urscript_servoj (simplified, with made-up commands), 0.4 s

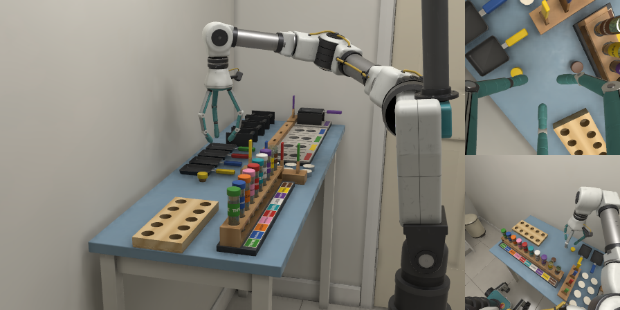R joints 116 55 -100 82 -79 99 88, 583 -319 1003, -1 0 -100, -47 88 1, 52, tips 0 -33 199, 28 16 199, -28 16 199. Torso joints 273. Base. Camera 96 1334 1467, 25 -92 -29, -97 -26 0
servoj([2.0293, 0.9664, -1.7467, 1.4282, -1.3871, 1.7222, 1.5359])
rq_move(179)
set_thumb([0.000, -0.033, 0.199])
set_index([0.028, 0.016, 0.199])
set_middle([-0.028, 0.016, 0.199])
set_torso([0.273])
set_base([0.000, 0.000, 0.0000])

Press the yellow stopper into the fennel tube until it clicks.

servoj([1.9130, 0.8991, -1.8077, 1.2292, -1.4229, 1.5727, 1.3624])
set_index([0.029, 0.016, 0.199])
set_torso([0.271])
set_base([0.000, 0.000, 0.0001])
